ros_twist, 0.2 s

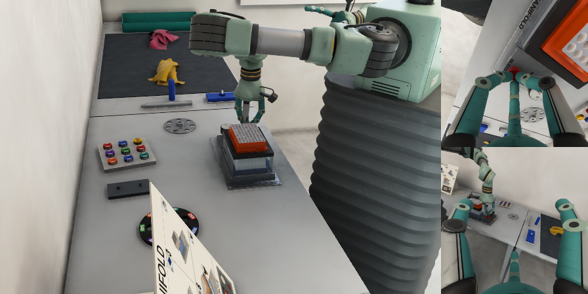R 397 -210 290, 38 92 -7, 87 -38 -30, 142, tips 0 -82 147, 71 41 147, -71 41 147. L 389 195 74, 0 0 -100, -41 91 0, 7, tips 0 11 146, 10 -6 147, -10 -6 147. Base. Camera -301 1186 683, 54 -68 -50, -77 -64 2

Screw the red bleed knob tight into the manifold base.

right_twist: {linear: {x: 0.000, y: 0.000, z: 0.000}, angular: {x: 0.00, y: 0.00, z: 0.00}}
right_gripper: {position: 0.142}
right_thumb: {thumb_x: 0.000, thumb_y: 0.000, thumb_z: 0.000}
right_index: {index_x: 0.000, index_y: 0.000, index_z: 0.000}
right_middle: {middle_x: 0.000, middle_y: 0.000, middle_z: 0.000}
left_twist: {linear: {x: -0.002, y: -0.002, z: -0.003}, angular: {x: 0.00, y: 0.00, z: 2.13}}
left_gripper: {position: 0.007}
left_thumb: {thumb_x: 0.000, thumb_y: 0.000, thumb_z: 0.000}
left_index: {index_x: 0.000, index_y: 0.000, index_z: 0.000}
left_middle: {middle_x: 0.000, middle_y: 0.000, middle_z: 0.000}
cmd_vel: {linear: {x: 0.000, y: 0.000}, angular: {z: 0.00}}
